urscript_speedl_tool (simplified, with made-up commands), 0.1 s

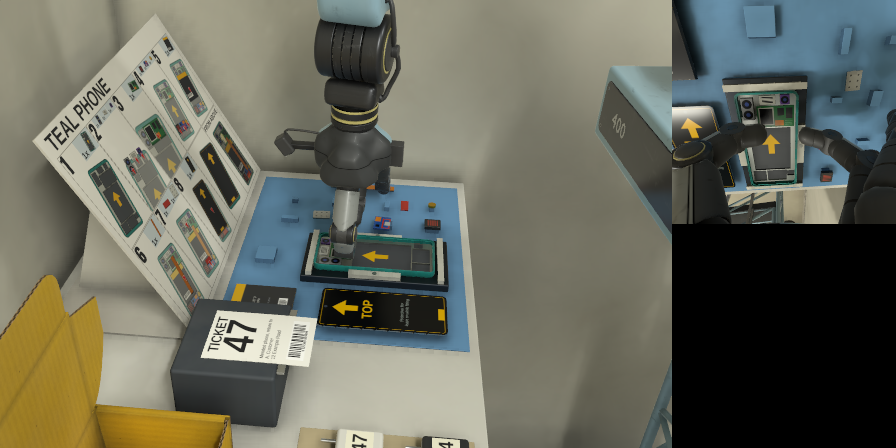R 31 582 851, 1 100 4, 18 -4 98, 36, tips 0 -32 158, 30 123 158, 0 27 160, -30 118 162. Camera 618, 1 55 83, 100 -2 0

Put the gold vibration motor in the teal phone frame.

speedl(in_tool([-0.104, 0.188, 0.012, -0.08, -0.11, 1.05]), a=5)
rq_move(229)
set_thumb([0.000, 0.033, 0.001])
set_index([0.000, 0.000, 0.000])
set_middle([0.000, -0.022, 0.000])
set_ring([0.000, 0.000, 0.000])
